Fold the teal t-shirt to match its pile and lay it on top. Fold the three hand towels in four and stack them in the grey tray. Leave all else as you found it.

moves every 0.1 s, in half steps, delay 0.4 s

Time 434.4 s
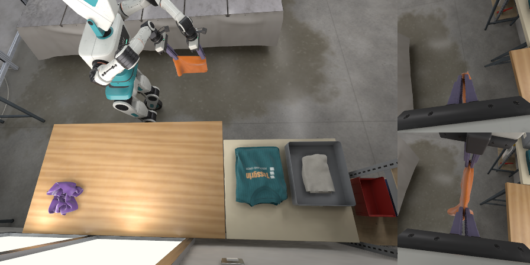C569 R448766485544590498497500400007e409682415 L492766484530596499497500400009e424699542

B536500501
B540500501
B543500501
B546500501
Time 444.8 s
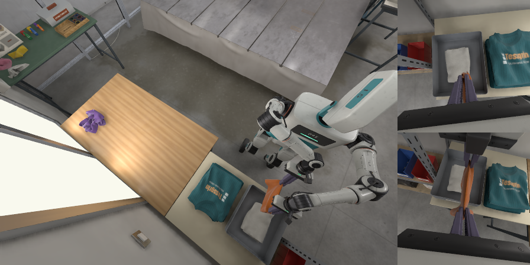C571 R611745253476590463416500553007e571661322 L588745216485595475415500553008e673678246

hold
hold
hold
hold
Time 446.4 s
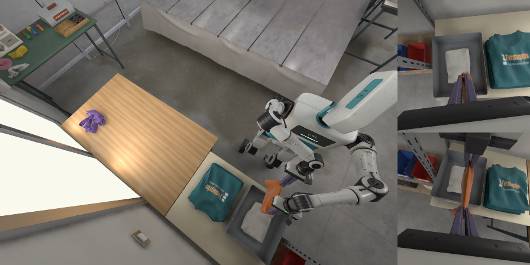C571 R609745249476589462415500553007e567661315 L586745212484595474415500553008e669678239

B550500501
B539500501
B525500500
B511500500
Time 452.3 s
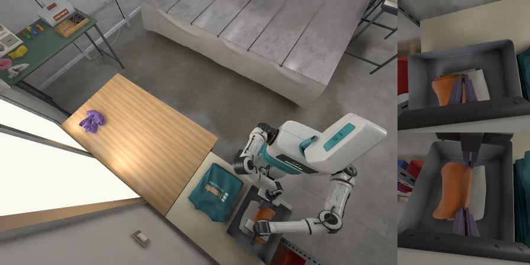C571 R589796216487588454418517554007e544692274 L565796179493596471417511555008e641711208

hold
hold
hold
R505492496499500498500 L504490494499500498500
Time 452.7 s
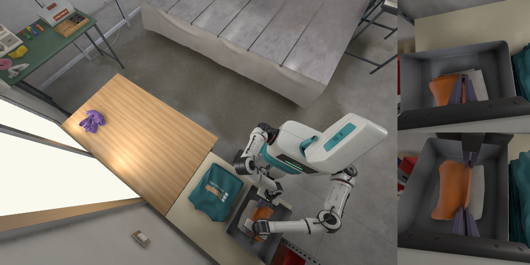C571 R588796217485588455418514555007e544692274 L564797180491596473417509555008e642712208

R512480492498500494500 L511478490
R519466487495500491500 L518464486497500497500
R525454481492500488500 L524456484496500495500
R527448481492500490500e497478516 L523450482496500493500
R525450481495500491500e502476514 L525450481496500493500
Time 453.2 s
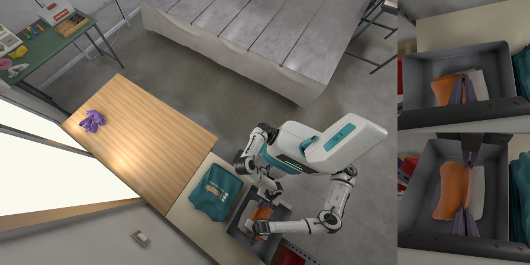C571 R589795216486588455418515555007e544692274 L565795180492596472417510555008e642711208

R527450479495500491500e505480509 L527450481496500495500
R527450481496500493500e504482507 L527452481496500495500
R525450481496500495500e507480508 L525450481496500493500
R520450485496500495500 L520450485
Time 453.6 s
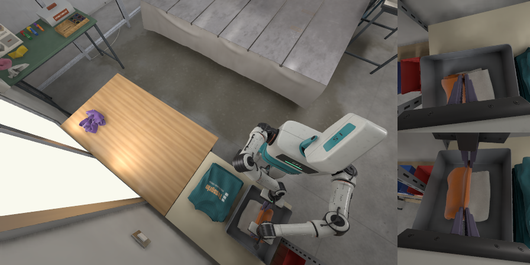C571 R594785213493586450419524554007e543689277 L570786176496595469418515555008e645705207

R510446492497500499500 L510446492
R498446501 L499446503500498500500
R493456504501500502500 L492456507503498501500
R490470508503500503500 L489472506503500503500
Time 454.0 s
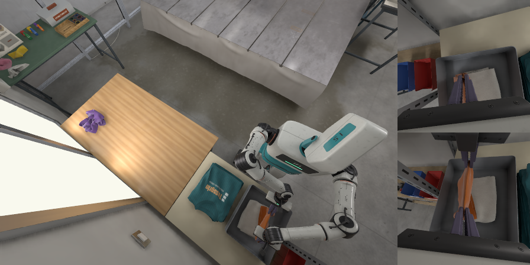C571 R600773208497585448421530553007e544683280 L576773172500594466419519555008e650698207

R493484504 L492486502
hold
L500500500
hold
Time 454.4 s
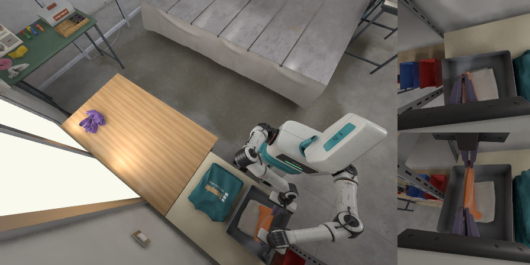C571 R599763209495586449420528553007e544679283 L575764173498595468418517555008e650694208

L502500499499500498500
hold
hold
hold
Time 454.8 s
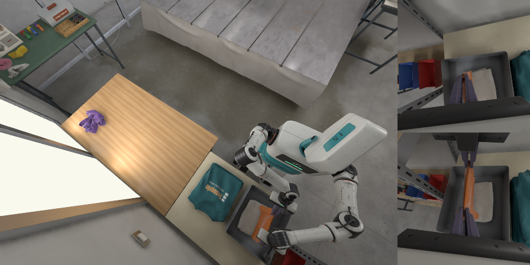C571 R599763209495586449420527554007e544679284 L575763173498595468418517555008e650694208

hold
hold
hold
hold
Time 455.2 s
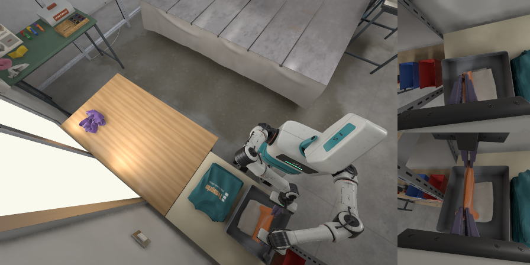C571 R599763209495586449420527554007e544679284 L575763173499595468418517555008e649694208

hold
hold
hold
hold
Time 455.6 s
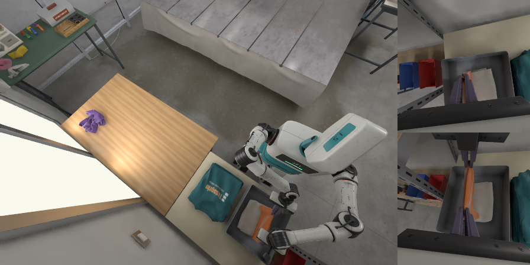C571 R599763209495586449420527554007e544679284 L575763173499595468418517555008e649694208

hold
hold
hold
R510510491497498499500 L510510491497498499500
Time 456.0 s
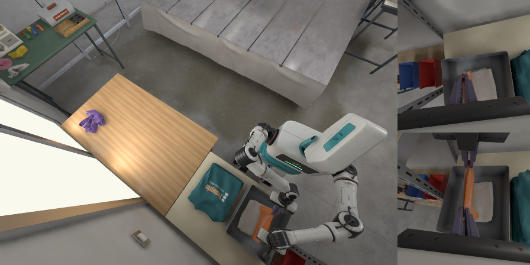C571 R599763209495586449420527554007e544679284 L575763173499595468418517555008e649694208

R517520482497496497500 L521520481497496497500
R521524481498496494500 L527524474496494495500
R517522482496496495500e508510485 L524522477
R508522491497496497500 L511522488499498496500
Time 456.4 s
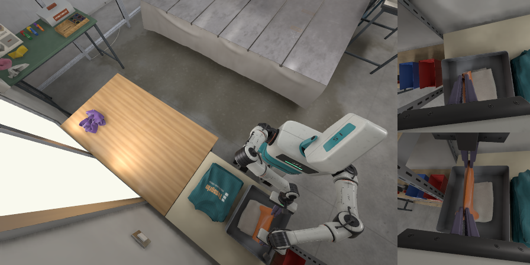C571 R599763209495586449420528553007e544679284 L575763172499595468418517555008e649694208

R498520501497498497500 L497522499497498497500
R483522512496500495500 L485522511496500495500
R473522519496500495500 L475522519496500493500
R470520525498500494500 L468520523
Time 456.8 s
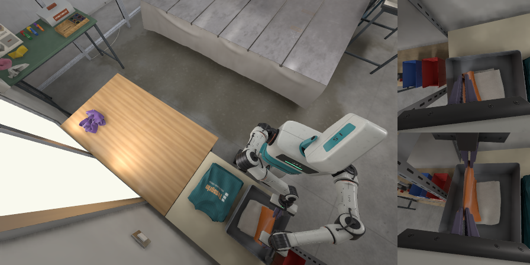C571 R603769205500585447419531550007e546682279 L580769167502594466417521552008e651696206

R468518525499500496500 L466518526497500497500
R468518523 L468518523
R468522523e474508523 L468522523
R468528523e479508519 L470528523
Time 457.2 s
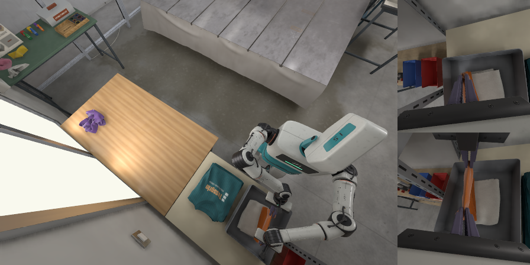C571 R599773208502584445420534549007e541685281 L576773170506593464418524551008e647699208

R471528522501500502500e480512515 L471530522501500502500
R473530521503500503500e482516510 L473532519
R473534519504500505500e485514507 L472534518501500504500
R474536517504500507500e493512498 L474536517502500506500
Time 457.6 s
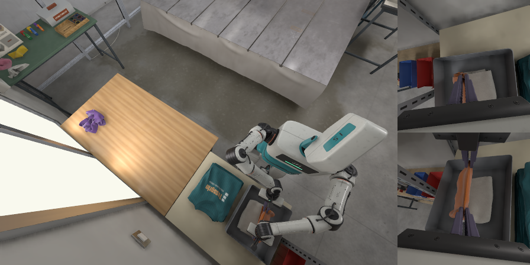C571 R592778213503583445420535549007e534687287 L569778176506593464418526551008e638703213

R477538518508500510500e503510489 L476538516504500507500
R480540517509500514500e510508480 L478538516505500509500
R480540515509500516500e517508475 L480540515506500513500
R485532511509500514500e519504475 L485532511506500513500
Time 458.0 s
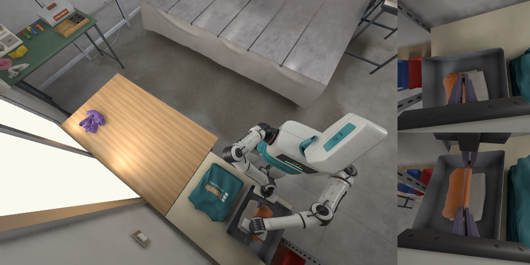C571 R585786218500585447419531550007e530691289 L562786181504594465417522551008e632710217

R490522508508500512500 L490524508508500510500
R495512504 L493512504
R497506503501500504500
L499502503501500502500
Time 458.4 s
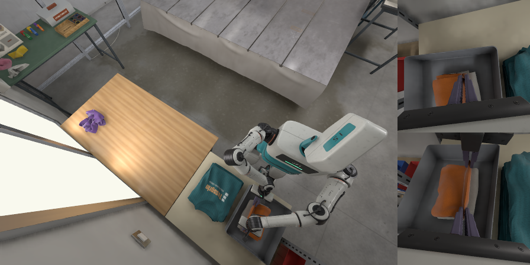C571 R581793221492587452417521551007e532692285 L558794183497595469416515552008e632714217

R500500500
L501500497
L499500498
R499506503503500501500 L496506501501500502500
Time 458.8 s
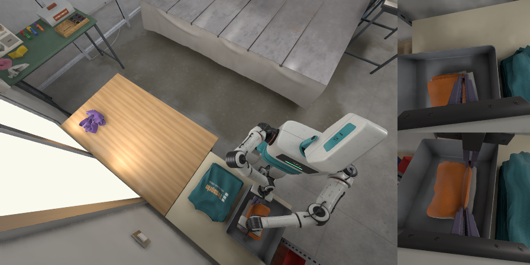C571 R580796221488588454416516552007e534693282 L557796184494596471415511552008e633715215

R495512504503500503507 L495512504503500503505
R493508504 L495508504
R493502504501500504520 L494502502501500502518
R494498506 L493498504501500504500
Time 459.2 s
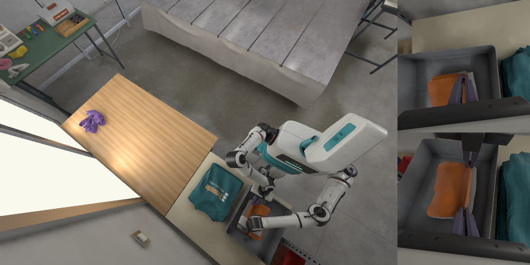C571 R580796221488588454416515552007e534693282 L557796184494596471415510552008e634715215

R493496504503500501513 L494498506503500503516
R491494505503500501500 L492496507
R491494505501500502513 L490496508501500502513
R490496508501500504500 L488494508
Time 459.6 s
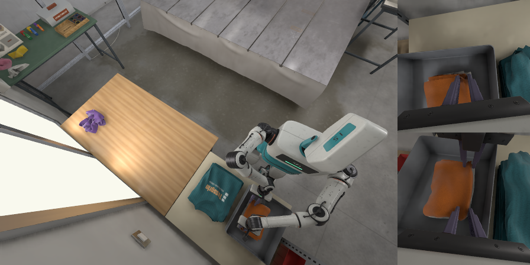C571 R579797222486588455415513552027e535693282 L556797185492596472415508552026e633716215

R490494508 L490492508501500502500
R493484504 L493484504
R498470501e503474516 L498470501
R502452499 L502452499
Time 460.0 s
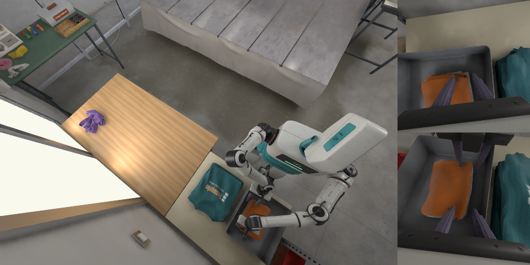C571 R576796224485589456415511552053e534692284 L554796187491596473415506552052e632716216

R504442501 L503440497
R507438502 L506436498
R513438502e512462523 L510438499
R524440503 L518442496
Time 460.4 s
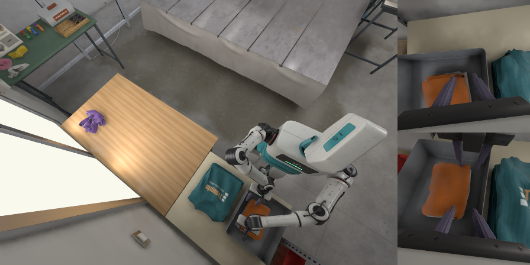C571 R576789224484589456415511552053e534687287 L553790187490596474415506552052e633713216

R532444506 L523444494
R537450509499500498500 L525448494499500498500e523460494
R539454510 L527454493
R533464510 L524464496
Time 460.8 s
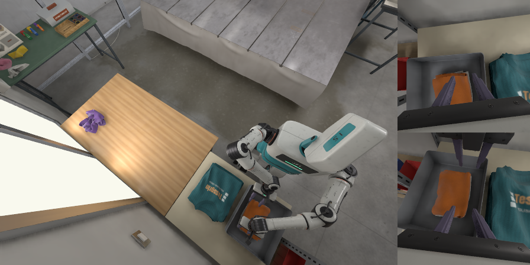C571 R578777225484589456415511552053e535681292 L554778187490596474415506553052e635707216

R525476506 L520474496
R513488502 L510488497
R504496499499500498500
L498502501499500498500
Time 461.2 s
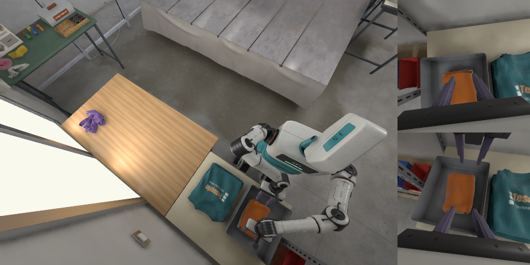C571 R587765227485588456415512552053e540674294 L561766186491596473415506553052e641697213

hold
hold
L502500499 B499500500
B492500500
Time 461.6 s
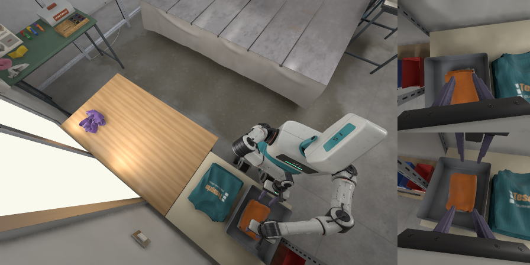C571 R588764227485588456415512552053e541673294 L562764185491596473415507553052e642696213

B479500500
B465500501
B453500501
B445500501
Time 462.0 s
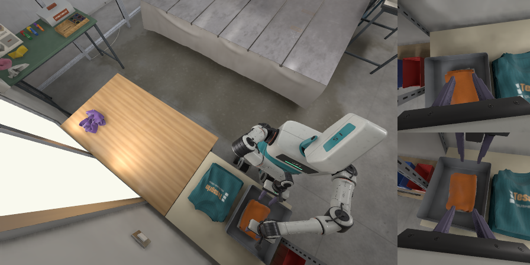C571 R588764228486589456415512552053e541673294 L562765185491596473415507552052e642696213

B442500501
B443500501
B447500501
B456500501
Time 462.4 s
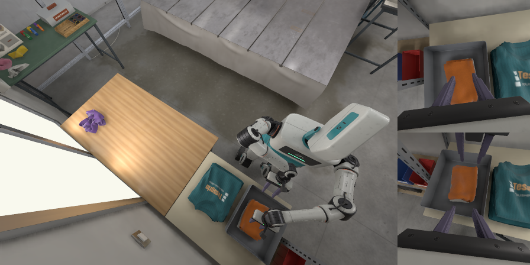C571 R599764245486589456415512552053e551673311 L573765202492596473415507552052e653696230

B467500501
B481500500
hold
hold
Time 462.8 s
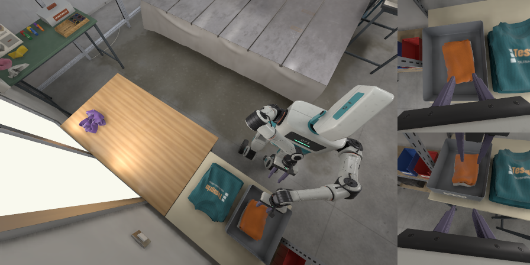C571 R611764263486588455415512551053e561673327 L584764220491596473415507552052e663696246

R499502498
hold
hold
hold
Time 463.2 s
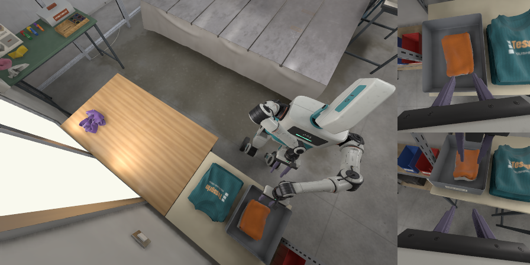C571 R614764269486588456415512551053e566673335 L588764226491596473415507552052e668696254

hold
B503500500
B514500500
B529500500
B542500500
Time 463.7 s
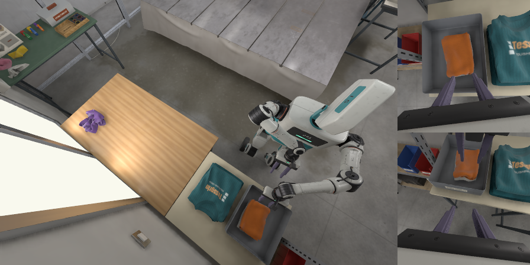C571 R614764268486588456415512551053e566673335 L588764226492596473415507552052e668696254

B547500500
B544500499
B532500499
B515500500
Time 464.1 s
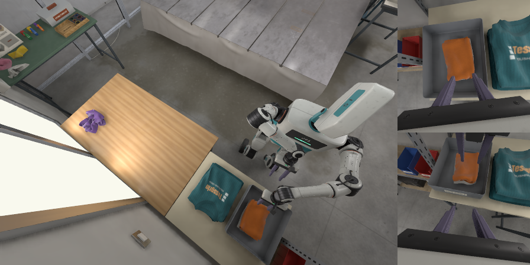C571 R610764262486588455415512551053e563673330 L584764219491596473415507552052e665696249

hold
hold
hold
hold
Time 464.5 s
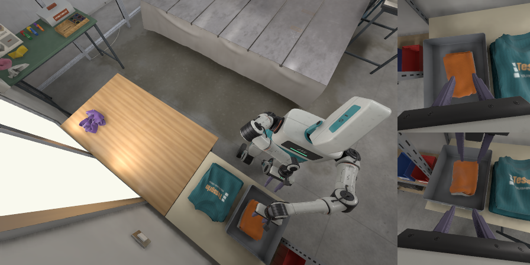C571 R600764246486589456415512552053e552673313 L574765203492596473415507552052e655696232

hold
hold
R497500503 L503502501501506497500
R491500505 L503506503501514496500
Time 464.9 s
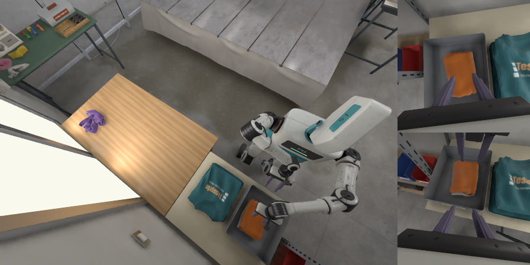C571 R601764247486588456415512551053e553673314 L575764205492596473415507552052e655696233

R488498508500498500500 L504510507502520493500
R487498511 L507512508504526492500
R483500512503498501500 L509512508503528491500
R483500512 L509512508503530491503
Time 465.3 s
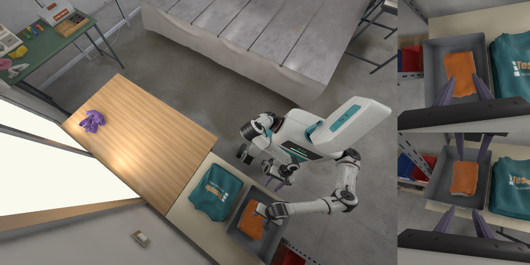C571 R601764248486588456415512551053e553673314 L575765205492596474417508555052e655696233

R485498511 L508514510504530492500
R485498511500498500500 L509514510504528492500
R484498509500496500500 L512514511504528492500
R484498509 L512516511504530492500
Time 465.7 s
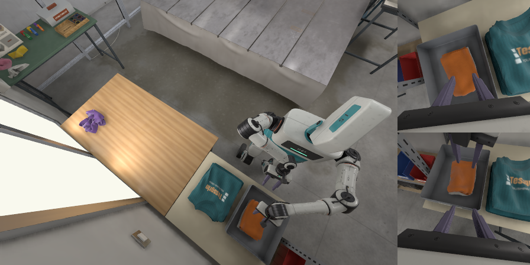C571 R597764250486589456414511550053e549674318 L577768207493597477432512573052e656698231

R484500509503498501500 L511516509504530492500
R485500511503496501500 L513514508504528492500
R485500511 L514514510504528494500
R484500509500498500500 L512516511504530494500
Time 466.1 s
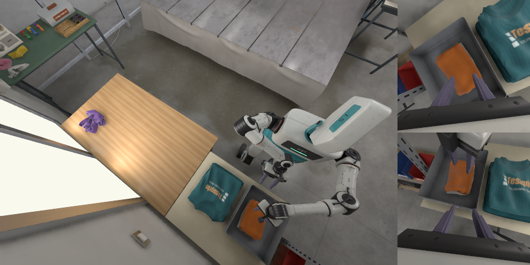C571 R594763252487589456413511549053e546675321 L579770209494598481448513585055e657699229

R484498509500496500500 L511516507504530494500
R484498509 L511514507504530494500
R486500509502498499500 L511512509504528494500
R487500506502496499500 L513512508504528494500
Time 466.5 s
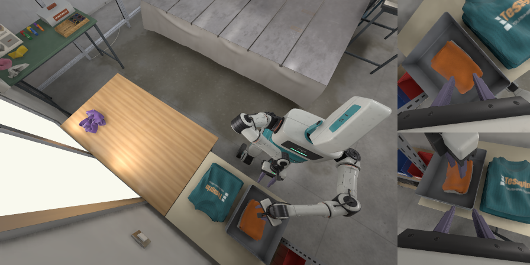C571 R590763255488589457412511547053e542677326 L582774211495599486472512595055e660701227

R485500505e490504520 L513512506504530494500
R485500507500496500500e490504522 L511510507504530494500
R487500506499496498500e490508520 L509510508505528496500
R487500504501496497500 L511512507505528496503
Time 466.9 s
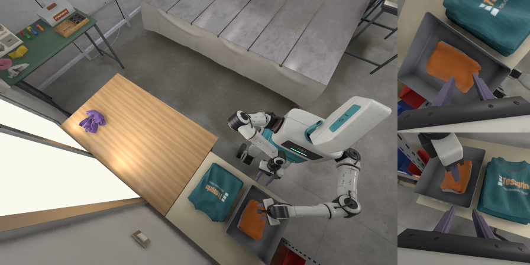C571 R587763256489590457411511545053e539678330 L584777213496599489492510599055e661703225

R485498505502496499500 L510512505505530496500
R485500505500496500500 L508514506505530496500
R485500507500496500500 L508516506506530498500
R484500508500496500500 L508520506506530498500
